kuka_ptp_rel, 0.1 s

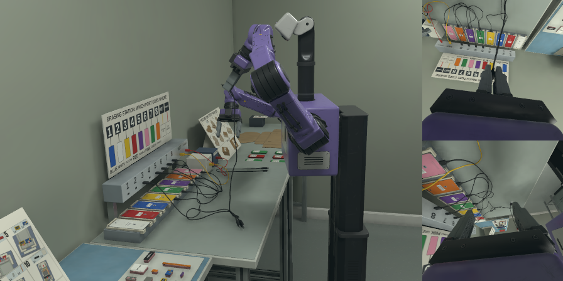R joints 150 113 49 127 -30 -116 -12, 361 -330 241, 12 56 -82, -98 21 0, 84. L joints 145 41 100 117 -25 -115 106, 332 65 512, 56 -17 -81, 28 96 0, 11. Torso joints 830. Base. Camera 261 1574 691, 9 -97 -24, -100 -8 -5

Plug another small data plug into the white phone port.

L: PTP_REL {A1 1.79, A2 -1.49, A3 -0.46, A4 -4.23, A5 2.17, A6 -2.18, A7 -0.51}
L: GRIP(0.1)
